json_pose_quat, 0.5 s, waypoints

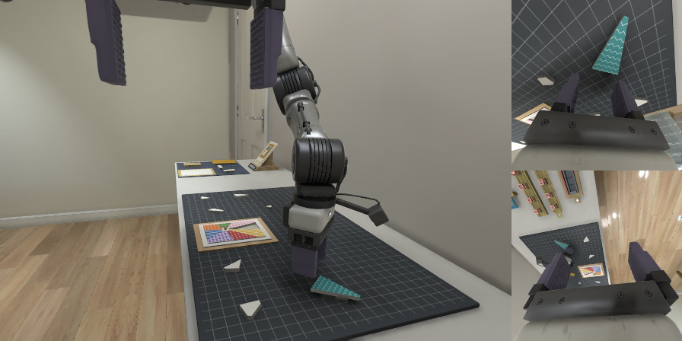R 600 50 338, 0 0 -100, 0 -100 0, 94. L 419 252 55, 0 0 -100, 72 -69 0, 54. Base. Camera 821 32 314, -93 28 -22, 28 96 1
{"right": {"position": [0.600, 0.050, 0.338], "rotation": [0.000, 1.000, 0.000, 0.001], "gripper": 0.094}, "left": {"position": [0.419, 0.252, 0.055], "rotation": [0.001, 0.920, 0.392, -0.003], "gripper": 0.054}, "base": [0.000, 0.000, 0.000]}

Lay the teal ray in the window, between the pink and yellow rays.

{"left": {"position": [0.445, 0.267, 0.045], "rotation": [0.001, 0.880, 0.475, 0.002]}}
